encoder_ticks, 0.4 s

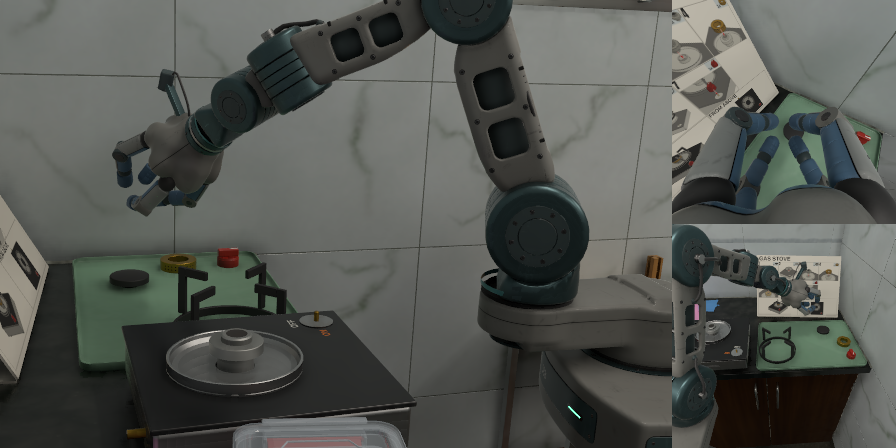R joints -9 24 14 111 26 5 153, 697 -249 173, 56 -60 -58, -80 -18 -58, 27, tips 0 -23 158, 23 0 158, 0 23 158, -23 0 158. Torso joints 554. Base. Camera 558 975 453, -11 -96 -26, -99 10 5
1942,2321,2205,3307,2345,2104,3784,27,0,-23,158,23,0,158,0,23,158,-23,0,158,554,0,0,2048

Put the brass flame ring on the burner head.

1997,2327,2346,3151,2421,2152,3827,27,0,-23,158,22,0,158,0,22,158,-22,0,158,554,0,0,2048
